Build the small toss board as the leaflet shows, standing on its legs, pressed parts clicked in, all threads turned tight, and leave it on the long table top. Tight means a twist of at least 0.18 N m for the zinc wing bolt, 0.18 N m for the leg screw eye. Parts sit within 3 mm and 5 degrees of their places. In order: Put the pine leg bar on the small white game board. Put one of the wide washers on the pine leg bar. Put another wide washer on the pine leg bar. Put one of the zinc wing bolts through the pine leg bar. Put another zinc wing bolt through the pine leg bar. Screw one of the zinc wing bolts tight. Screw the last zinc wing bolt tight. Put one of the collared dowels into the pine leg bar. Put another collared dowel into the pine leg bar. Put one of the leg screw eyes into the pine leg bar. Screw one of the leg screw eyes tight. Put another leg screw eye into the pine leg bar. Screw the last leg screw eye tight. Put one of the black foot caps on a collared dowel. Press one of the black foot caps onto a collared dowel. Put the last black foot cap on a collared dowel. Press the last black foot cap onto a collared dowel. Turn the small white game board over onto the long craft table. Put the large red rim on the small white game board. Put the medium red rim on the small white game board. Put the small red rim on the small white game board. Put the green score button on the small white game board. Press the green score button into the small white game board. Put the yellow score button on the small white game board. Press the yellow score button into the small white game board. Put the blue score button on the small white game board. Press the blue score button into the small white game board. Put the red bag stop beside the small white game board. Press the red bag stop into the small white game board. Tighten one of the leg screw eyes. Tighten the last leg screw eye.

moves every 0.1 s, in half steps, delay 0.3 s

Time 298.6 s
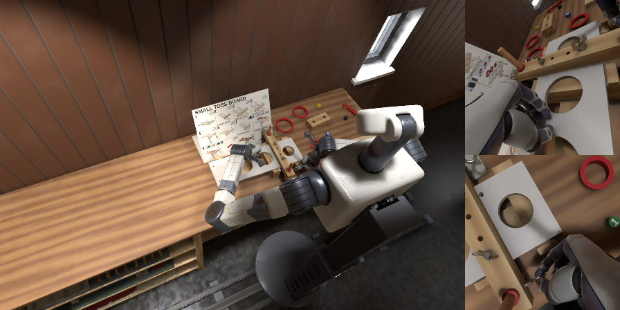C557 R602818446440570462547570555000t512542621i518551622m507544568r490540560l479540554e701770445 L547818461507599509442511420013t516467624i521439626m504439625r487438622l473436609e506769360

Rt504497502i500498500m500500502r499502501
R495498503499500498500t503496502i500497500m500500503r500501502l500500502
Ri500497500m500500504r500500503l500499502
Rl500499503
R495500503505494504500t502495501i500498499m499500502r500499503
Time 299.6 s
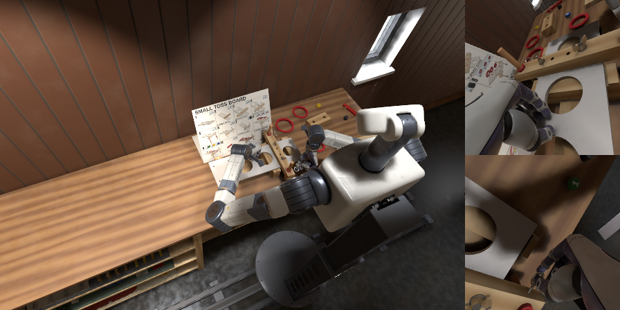C557 R603817447441571461573567511000t514540623i516559626m506544570r490540563l478540557e691774445 L547818461507599509442511420013t516467624i521439626m504439625r487438622l473436609e506768360

R508500512569416546500m500500502r500500502e591438485
R500500507569416546500r500500502e575442484
R498500504570416547500t500499500
R498502504570416547500 Lt497515502
R499504503570416547500
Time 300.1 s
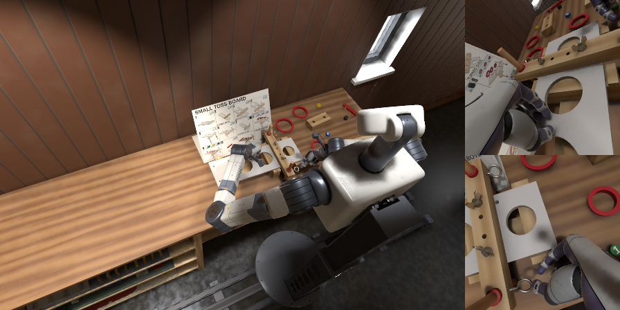C557 R608816450441571461510554584003t515534624i516560625m506544573r490540565l479539559e716760444 L547818461507599509442511420013t516467624i521439626m504439625r487438622l473436609e506769360

R499502503567416547500
R498502501567416547500
R497502502570416547500 Lt497514503
R497504502567416547500e466526518
R495504503566416545500
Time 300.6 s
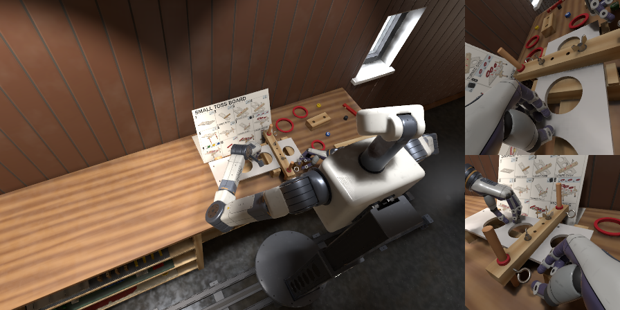C557 R607816450441571462435487575004t515533624i516560625m506544574r490540566l479539559e725751443 L547818461507599509442511420013t515467624i521439626m504439625r487438622l473436609e506769360

R494504502569416546500
R488504501569416546500
R483506497564420542500
R473506489539448527500
R467508486510484508500
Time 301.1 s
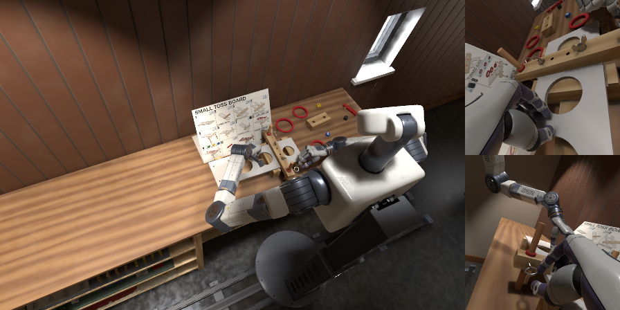C557 R607816450441571462426433491004t515533624i516560625m506544574r490540566l479539559e716756449 L547818461507599509442511420013t515467624i521439626m504439625r487438622l473436609e506769360

R473506489475528483500
R486504497448562465500
R497502502434580455500
R498502504430584453500
R499502506430586453500
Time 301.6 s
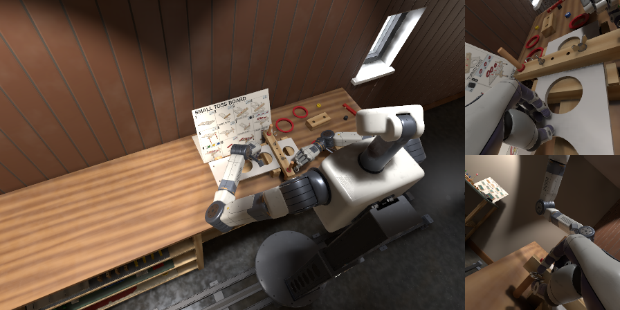C557 R602817447441571461445430455004t515532624i516560625m506544574r490540566l479540559e706760453 L547818461507599509442511420013t516467624i521439626m504439625r487438622l473436609e506769360

R497502507430586453500t502503499
R498502504429588454500t503504499i500499500
R498502504429586454500t503505499
R497502502430586453500t504506499
R497502502429586451500i500498500
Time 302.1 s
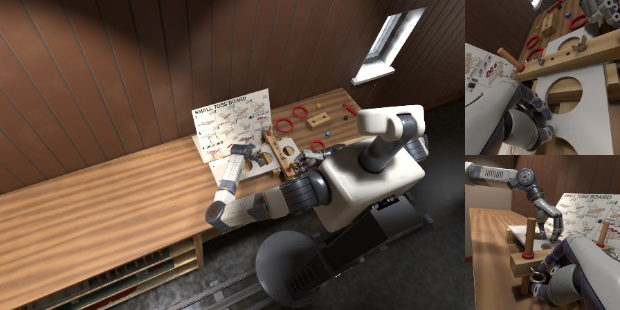C557 R602817447441571461420459544008t513530625i515562625m506544574r490540566l479540559e719756445 L547818461507599509442511420013t515467624i521439626m504439625r487438622l473436609e506769360

R497502502430584453500t504507499
R497500502429584451500e445546503
R497500502429584451500
R495500503429584451500
R495502503429584451500i500500499e411552511
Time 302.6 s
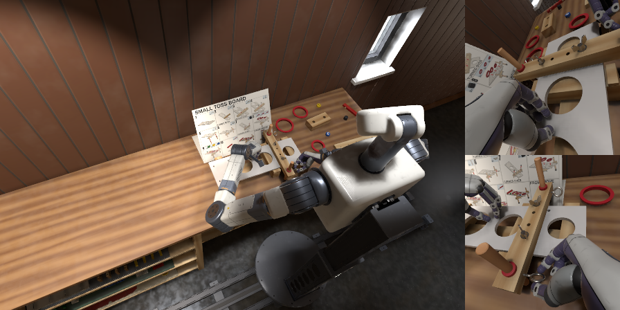C557 R602818447440570461474528592005t514531625i515561626m506544574r490540566l479540559e718760441 L547818461507599509442511420013t515467624i521439626m504439625r487438622l473436609e506769360

R495502503429584451500
R496502505429584451500
R498500504438572457500 Lt498515502
R505500511481518486500t504502500
R514498517532458520500i500499501
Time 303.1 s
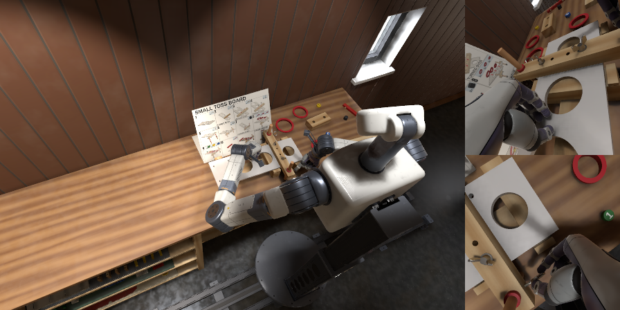C557 R602818446440570462553571547003t515534624i516561625m506544574r490540566l479540559e698773442 L547818461507599509442511420013t515467624i521439626m504439625r487438622l473436609e506769360

R524498522563426540500t503501500e599448511
R526496521569418546500t502501499
R519498518569416546500t501500499i500500499
R507498510569416546500t499498500
R499500506569418546500t498497501
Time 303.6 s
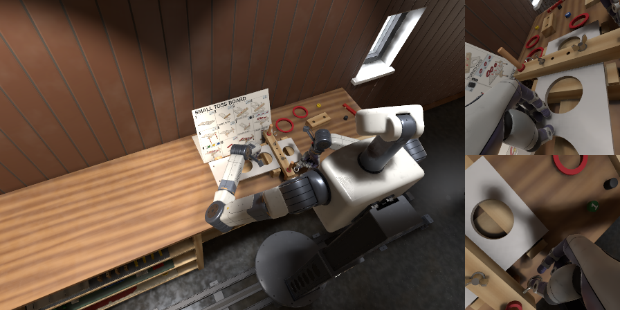C557 R605817448441571461554570546002t517535624i516561626m506544574r490540566l479540559e700772443 L547818461507599509442511420013t516467624i521439626m504439625r487438622l473436609e506769360

R498500504569418546500
R499502503567416547500t498499500
R499502503568416548500 Lt497514503
R498502504568416548500t499500500
R496502505567418547500
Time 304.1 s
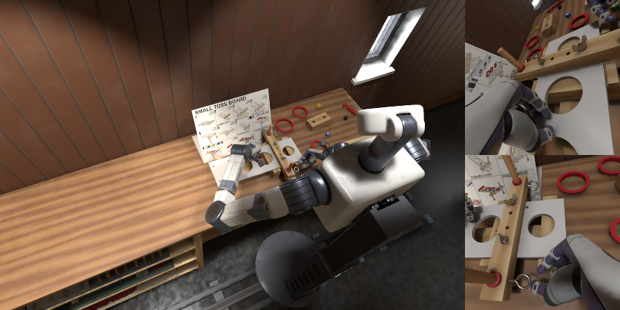C557 R607816450442572462476530592004t516533624i516560625m506544574r490540566l479540559e722757440 L547818461507599509442511420013t516467624i521439626m504439625r487438622l473436609e506769360

R496502508567416547500e475504531
R496502505567416547500e463518527
R496504501566416545500
R491502501567418547500
R487504499567416547500
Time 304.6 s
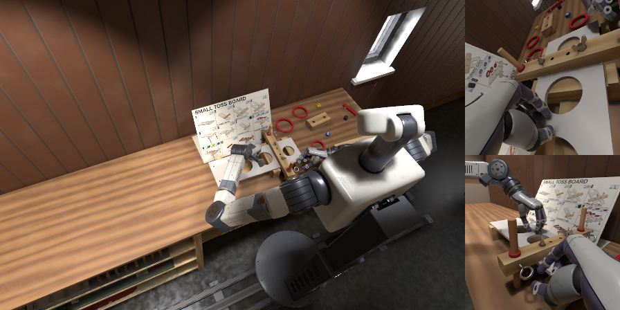C557 R607816450441571462421459546004t515533624i516560625m506544574r490540566l479540559e723751446 L547818461507599509442511420013t515467624i521439626m504439625r487438622l473436609e506769360

R483504497564420542500
R473506492541448526500
R465506487510484508500
R473506489475530483500
R486504497448564465500
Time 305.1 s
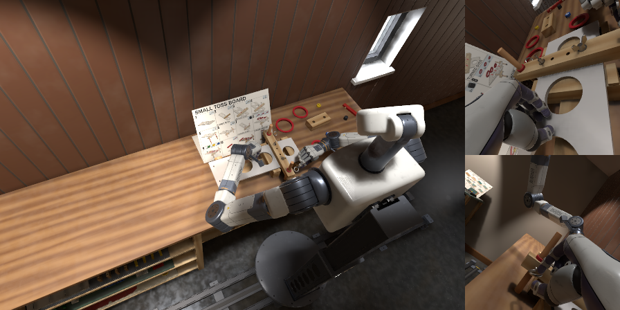C557 R606816449441571462445430455004t515533624i516560625m506544574r490540566l479540559e708757455 L547818461507599509442511420013t516467624i521439626m504439625r487438622l473436609e506769360

R495502503432580456500
R497500507430584455500
R497502507429588454500
R496502505429588451500t502503499
R498502504429586451500t503504499
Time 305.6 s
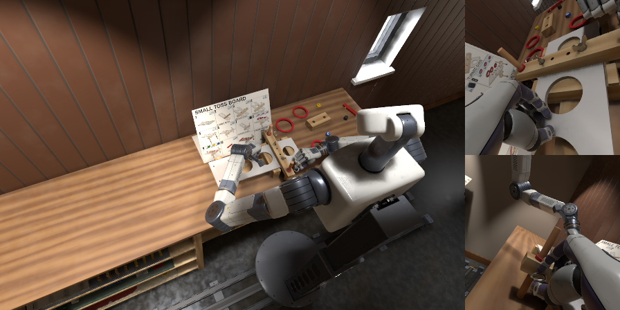C557 R602817446441571461427433488006t514531625i516561625m506544574r490540566l479540559e712758451 L547818461507599509442511420013t516467624i521439626m504439625r487438622l473436609e506769360

R496502505430586453500i500499500
R496502505430586453500t503505499
R497502502429586454500i499499501
R498502504428586452500t503506499e464546485
R498502504429586451500t503506499
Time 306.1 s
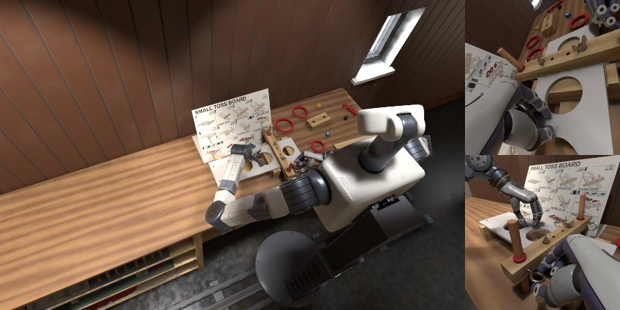C557 R602817446441571461434486574007t514530625i516561625m506544574r490540566l479540559e721756442 L547818461507599509442511420013t515467624i521439626m504439625r487438622l473436609e506769360

R496500505429584451500t503505499
R495500503429584451500i500499499e412558505
R495500503439572459500
R495500503466540474500 Lt498514502
hold
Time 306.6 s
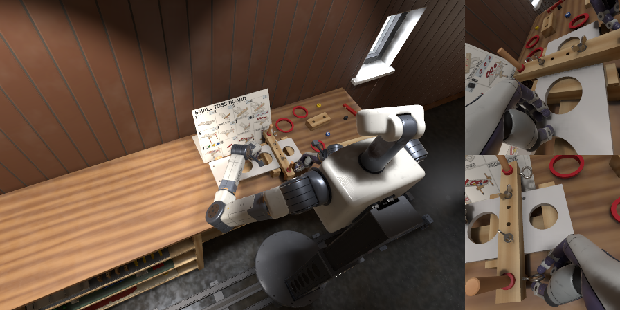C557 R602818446440570461508553585004t515533624i515561626m506544574r490540566l479540559e711768438 L547818461507599509442511420013t515467624i521439626m504439625r487438622l473436609e506769360

R496502505498502497500t503502500
Rt503501500
R496502505
Rt503500500 L496504505500500500500
hold
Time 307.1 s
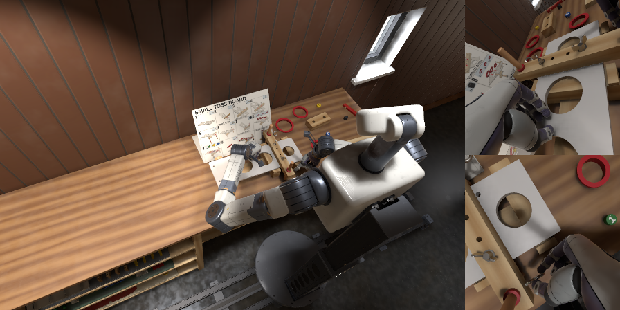C557 R602817446441571462543568560002t515535624i515561626m506544574r490540566l479540559e701774439 L547818461507599509442511420013t516467624i521439626m504439625r487438622l473436609e506769360

hold
Lt500497500
Ri500501500 Lt501490498
Rt504501501 Lt502489498
R498502501495506496500 L500502500t502490498
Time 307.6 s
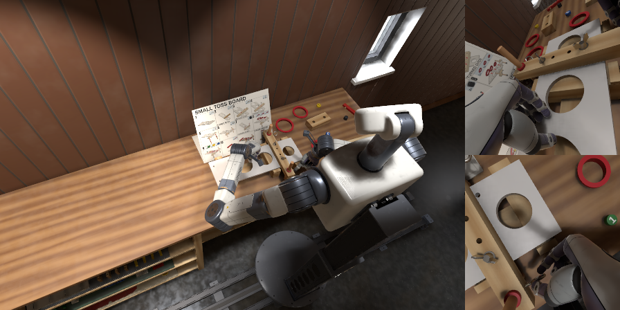C557 R601818447441571461543568559003t514533624i516560625m506544574r490540566l479540559e701774439 L547819461507599508442511419026t513480626i521439626m504439625r487438622l473436609e506769361

R498502501475530483500 L501508497t502493499
R499502498454556470500t503500500 L503514493t501493499
R498502497444568463500 Lt502493499
R498502497445564464500
R499502498466540477500t503501499 Lt504495499
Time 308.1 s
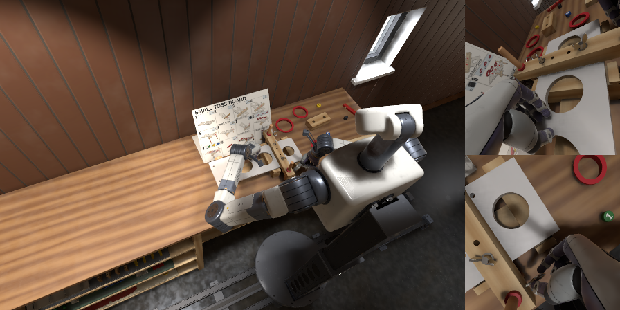C557 R602817446441571461550570551004t515533625i516561625m506544574r490540566l479540559e698775439 L547818461506599509442511420016t514470625i521439626m504439625r487438622l473436609e506769360

Ri500498500
Rt502502499i500497500 Lt504496499
Rt501503499i500497499
Ri500496499 Lt505496500
hold
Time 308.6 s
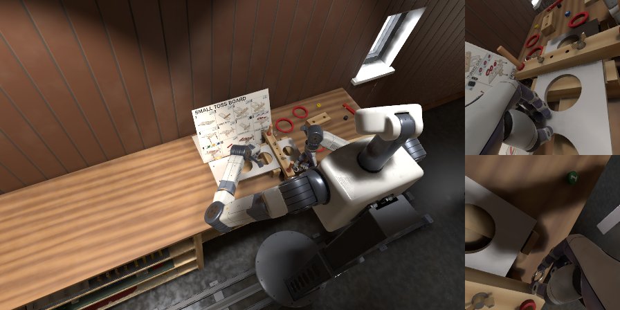C557 R601817445441571462577564500007t517531625i516563626m506544574r490540566l479540559e686781436 L546819460506599509442511419013t513468624i521439626m504439625r487438622l473436609e506768359

R501500502t500504499i500496499
R503500501 Lt505496500
Rt500504499
Lt506496499
R501500502t500502500i500496499
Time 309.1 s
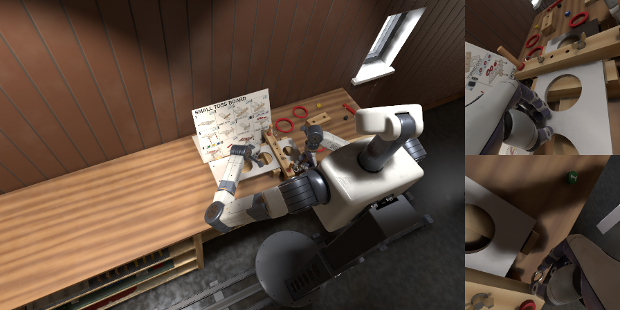C557 R601817445441571462577564500006t516532624i515562626m506544574r490540566l479540559e686781436 L546819460506599509442511420013t514468624i521439626m504439625r487438622l473436609e506768360

hold
Rt499501500i500496498
Lt506496499
R506500506517480511500e527486511
R515498512543448529500i500496499e567470518 Lt507496500
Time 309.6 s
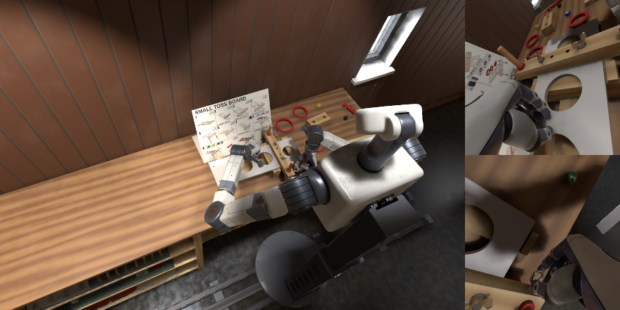C557 R602817445441571462577564500003t516534624i515561626m506544574r490540566l479540559e686781436 L546819460506599509442511420014t514468624i521439626m504439625r487438622l473436609e506768360

R524496518561426541500e600454513
R529494519568418544500t500499501e616442505 Lt506496500
R524494518571416546500i499501501
R514498510569418546500i499503501
R506500506569418546500t500499500
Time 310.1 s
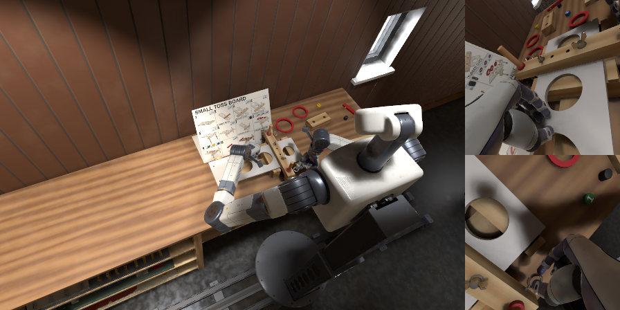C557 R604817447441571462560571538001t515535624i516558624m506544574r490540566l479540559e697776438 L546819460506599509442511420013t515468624i521439626m504439625r487438622l473436609e506768360

R502500503570416547500i500502500
R502500503570416547500 Lt507496499
R502500503570418547500
R501500504570418547500
R499502503570416547500
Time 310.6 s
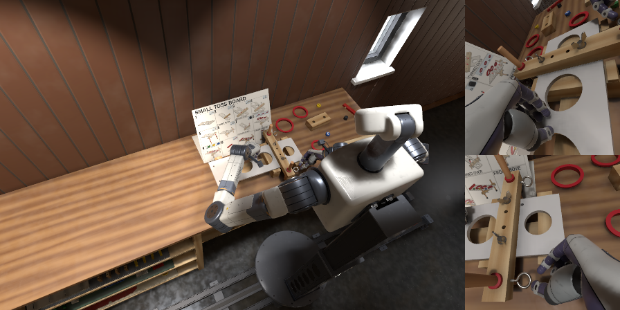C557 R607816449441571462482535592004t515533625i516560625m506544574r490540566l479540559e722760437 L546819460506599509442511420013t515468625i521439626m504439625r487438622l473436609e506768360

R501502504567416547500
R502502503567416547500e465504542
R499502503567418547500
R497504499569416546500
R493502497568416544500
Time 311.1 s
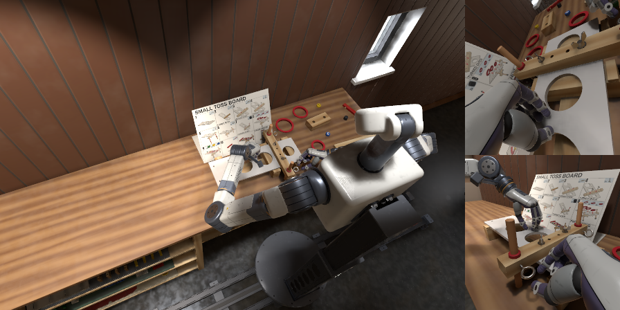C557 R607816449441571462423464553004t515533625i516561625m506544574r490540566l479540559e724751445 L546819460506599509442511420013t515468624i521439626m504439625r487438622l473436609e506768360

R488502496568416544500
R480506492551438533500
R470508487525468517500
R474506486488512493500
R484502494457552471500
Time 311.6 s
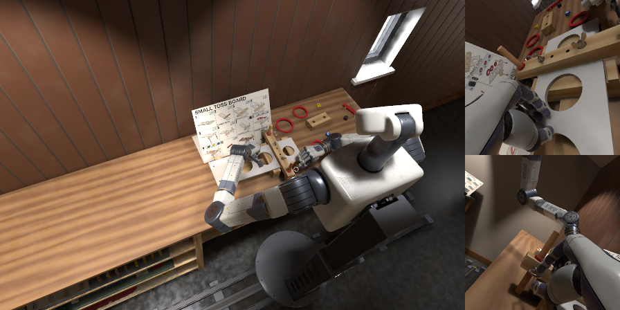C557 R606816448441571462440429462004t515533625i516561625m506544574r490540566l479540559e710756454 L546819460506599509442511420014t515468624i521439626m504439625r487438622l473436609e506768360

R497502499436576458500 Lt507496500
R501500502430584455500
R501500502429586454500t501502499
R499500503429586454500
R501500504430586453500
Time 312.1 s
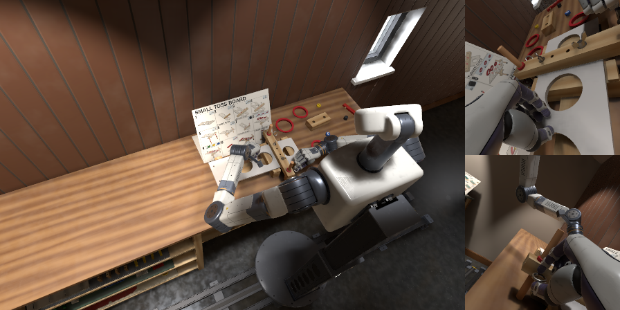C557 R601817446441571462430431481006t514531625i516561625m506544574r490540566l479540559e711758452 L546819460506599509442511420014t515468624i521439626m504439625r487438622l473436609e506768360

R501502502430586453500t502504499
R501502502431586454500t502505499i499500500 Lt507496499
R501502502431584454500t502505499
R501502502430584453500t502504499e470548469
R501502502429586454500i500499500
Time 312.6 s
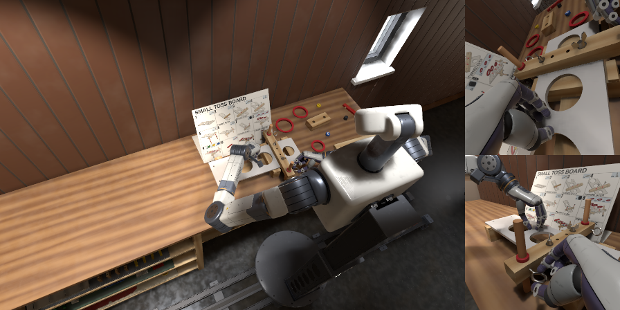C557 R601817446441571461431480569007t514531625i516561625m506544574r490540566l479540559e722756441 L546818460506599509442511420013t515468625i521439626m504439625r487438622l473436609e506768360

R500502500430586453500t503503499e428562490
R500500500430584453500
R500500500429584451500t502502500i500498500
R500500500429582454500
R500500500428584452500e394548499
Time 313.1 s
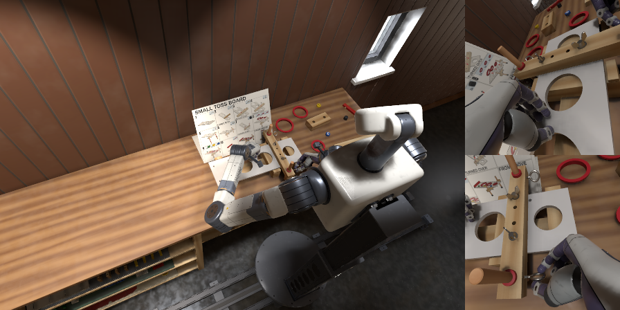C557 R601817446440570462501548588004t515533624i515562626m506544574r490540566l479540559e713769433 L546819460506599509442511420013t515468624i521439626m504439625r487438622l473436609e506768360

R500500500430582453500t501501500
R502498503465540475500i500497499
R511498509517478511500t501501500
R524498518555434536500i500496499
R530496521568418544500t500500501e623440512 Lt506497499
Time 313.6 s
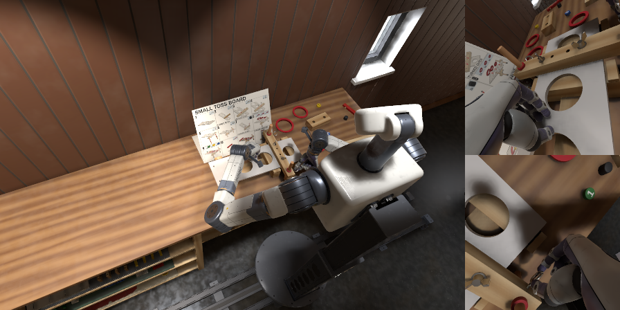C557 R602817445440571462570569518004t516534624i515562626m506544574r490540566l479540559e689782432 L546819460506599509442511420013t515468624i521439626m504439625r487438622l473436609e506768360

R524494518569416546500t499499500i500501500e623430505
R515496512570416547500t499498500e612428498
R506498506570416547500e596430496
R501500502570416547500t499499500e578432501
R499500503570416547500
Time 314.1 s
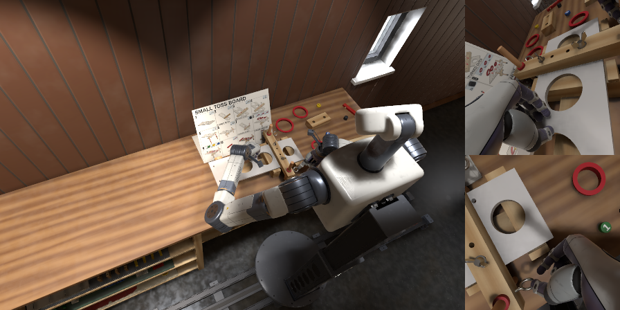C557 R606817449441571461532564569002t516534625i516559625m506544574r490540566l479540559e708772434 L546819460506599509442511420014t515468624i521439626m504439625r487438622l473436609e506768360

R501500502570416547500
R502500503570418547500
R501500504568418548500
R501500504568416548500e474474563
R501500504568416548500 Lt507496500
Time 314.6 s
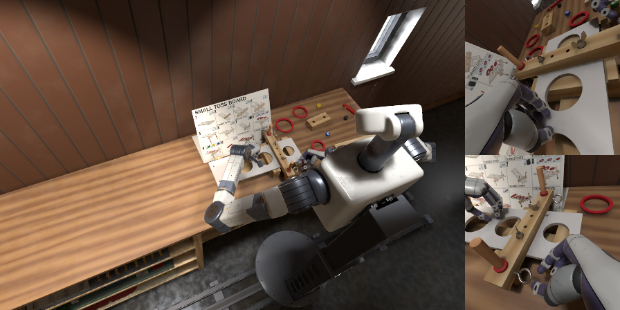C557 R607816449442572461451507587004t515533624i516560625m506544574r490540566l479540559e725756436 L546819460506599509442511420014t515468624i521439626m504439625r487438622l473436609e506769360

R500502500569414546500
R497502499569416546500
R493504497569416546500
R489504495569416546500
R480504492550438532500
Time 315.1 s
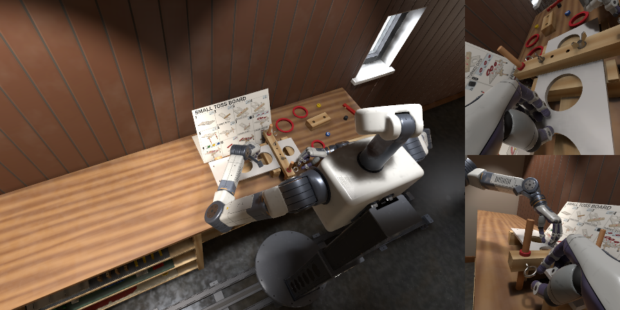C557 R607816449441571462420443517004t515533624i516560625m506544574r490540566l479540559e719751450 L546819460506599509442511420014t515468624i521439626m504439625r487438622l473436609e506768360

R470506487523468516500
R474506486488510493500
R486504493457552471500
R497500499437576460500
R501500502430584455500
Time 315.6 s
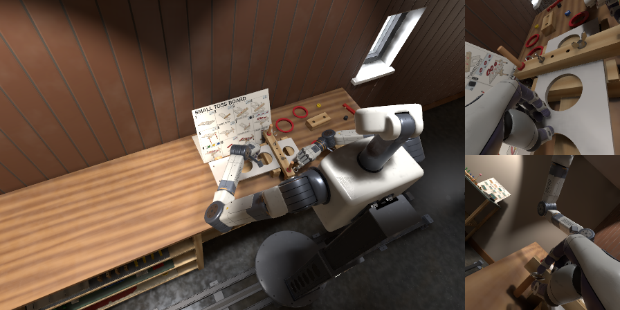C557 R603817447441571462452431446004t515533624i516560625m506544574r490540566l479540559e705756458 L546819460506599509442511420014t515468624i521439626m504439625r487438622l473436609e506768360

R501500502429586454500
R499500503430586453500t503503500
R501500504431586454500t503504499
R501502502429586454500t503505499
R503502501429586454500
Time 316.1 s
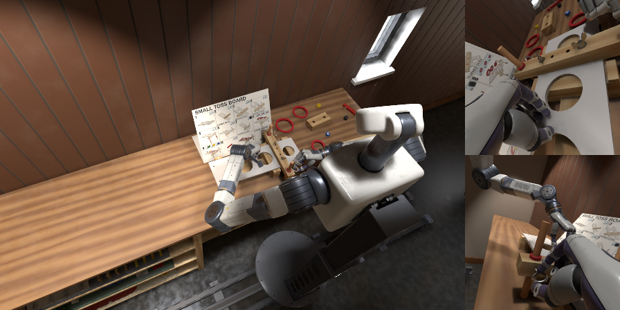C557 R601817445441571461420444520007t513530625i516561625m506544574r490540566l479540559e716755449 L546819460506599509442511420014t515468625i521439626m504439625r487438622l473436609e506768360

R501502502430584453500t502505499
R501502502430584453500i499499500
R501502502430584453500e445566464
R501502502430586453500 Lt506496499
R501500502430586453500e405568491
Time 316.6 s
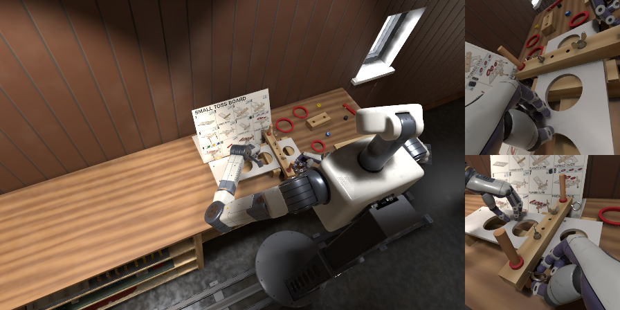C557 R601817445441570461454510588005t515532624i516561626m506544574r490540566l479540559e721762433 L546819460506599509442511420014t515468624i521439626m504439625r487438622l473436609e506768360

R500500500429584451500
R500500500429584451500i500498499
R500500500429582451500t501501500
R500500500429582454500e397530504
R499498498445562464500e432512516
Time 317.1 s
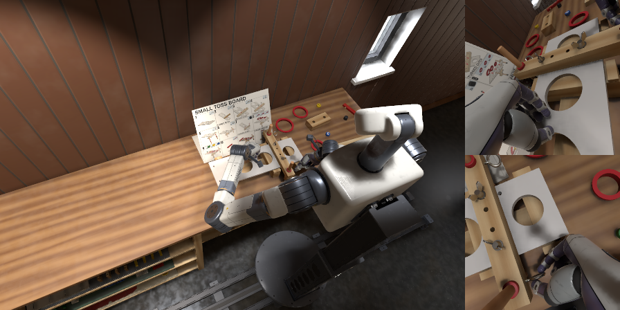C557 R601817445440570462534565568003t515534624i515562626m506544574r490540566l479540559e702778428 L546819460506599509442511420013t515468624i521439626m504439625r487438622l473436609e506769360

R500498500473530482500t501501500i500497499
Rt501500500
Ri500496499
R498500501
R501500502505492504500
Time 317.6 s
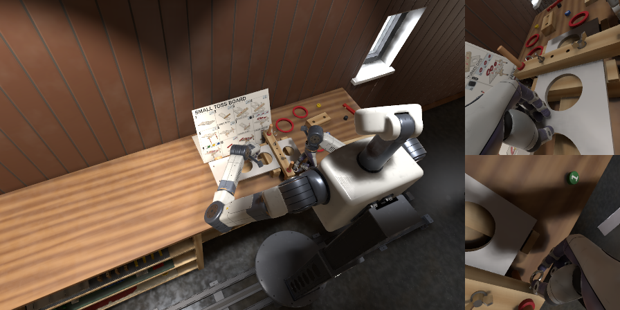C557 R601817445441571462576565501004t515534624i515562626m506544574r490540566l479540559e682785428 L546819460506599509442511420014t515468624i521439626m504439625r487438622l473436609e506768360

R508500509529464519500i500496499
R519498514555436536500t500499500
R528496520568420544500i500496499 Lt507496500
R529494519569416546500t499499500i500499500e634434510
R522496514569416546500i499502501e625428504 Lt507497500
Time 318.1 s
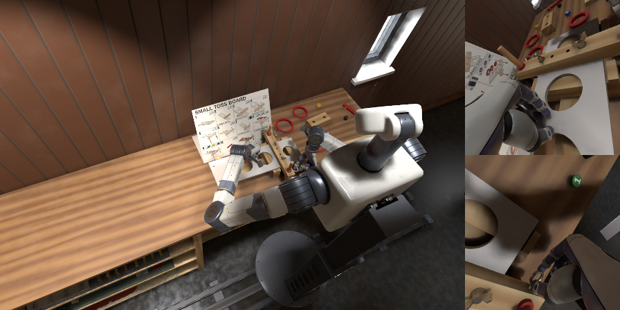C557 R602817446441571461572568513003t516534624i515561625m506544574r490540566l479540559e685784429 L546819460506599509442511420013t515468624i521439626m504439625r487438622l473436609e506768360

R511498509570416547500e610426499
R503500505570418547500i500502500e589428501
R502500503570418547500i500501500
R501500502570416547500
R501500502570416547500
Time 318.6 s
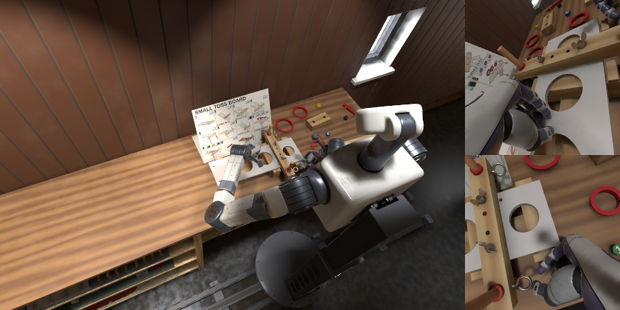C557 R607816449441571461508553585004t515533624i516560626m506544574r490540566l479540559e715769431 L546819460506599509442511420014t515468625i521439626m504439625r487438622l473436609e506768360

R501500504568418548500
R502500506568418548500
R502500506570416547500e466474573
R502502503569416546500 Lt506496499
R501504497568414544500
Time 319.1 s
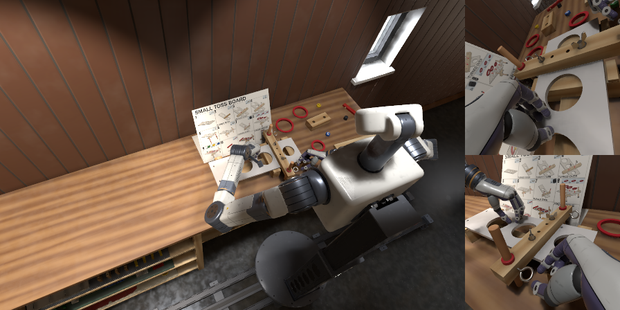C557 R606816449441571462434486574004t515533624i516561626m506544574r490540566l479540559e725753440 L546819460506599509442511420014t515468625i521439626m504439625r487438622l473436609e506768360

R497502499569414546500
R492502498569414546500
R486504493561424541500
R475506488538452525500
R470508484509488506500
